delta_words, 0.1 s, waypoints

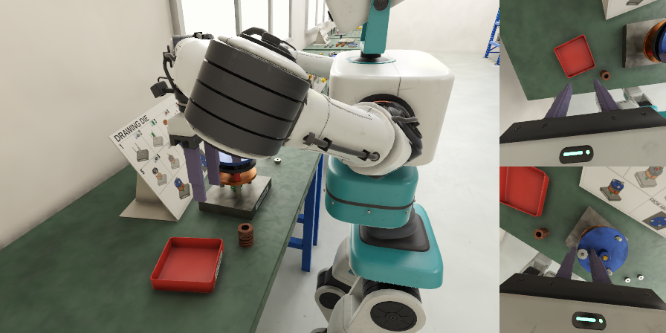R -57 376 783, 0 100 0, -14 0 99, 33. L -102 328 537, 0 100 0, 35 0 94, 54. Base. Camera 1394, -2 47 88, 100 5 0

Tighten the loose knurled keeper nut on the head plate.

R right 0 ccw 30 close 33 L right 0 tipaway 0 B500500500
